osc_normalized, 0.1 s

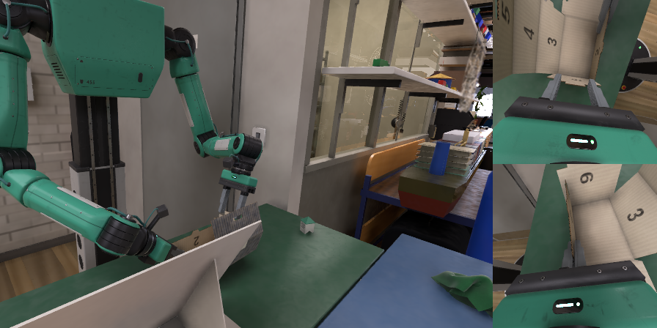R 455 33 36, -11 81 -58, 99 12 -2, 1. L 493 188 136, 5 -34 -94, -99 -12 -1, 54. Base. Camera 1081 -341 488, -69 69 -24, 69 72 7

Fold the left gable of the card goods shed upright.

[-0.040, 0.012, 0.003, -0.006, -0.001, -0.070, 1.00, 0.000, 0.013, -0.004, 0.001, 0.005, -0.074, 0.02, 0.000, 0.000, 0.000]
